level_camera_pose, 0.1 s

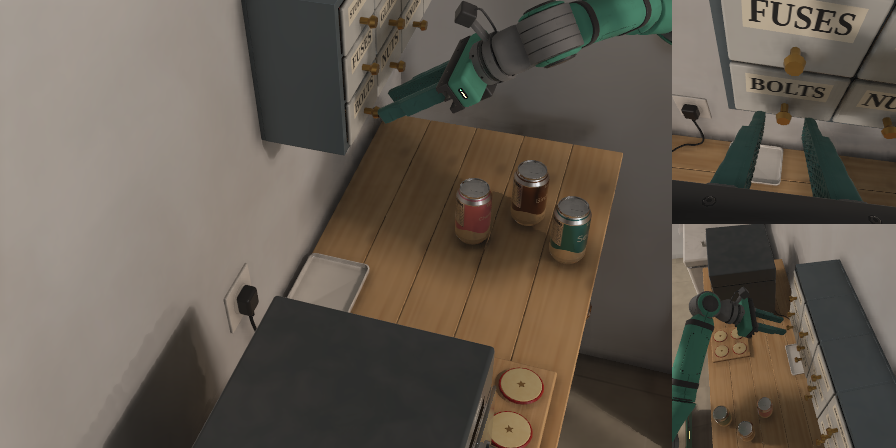R 37 845 1154, -76 58 29, 35 0 94, 40. Camera 1260, -4 69 73, 100 6 0
R509711538424558529535500594040

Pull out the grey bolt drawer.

R505715540424558529535500594040
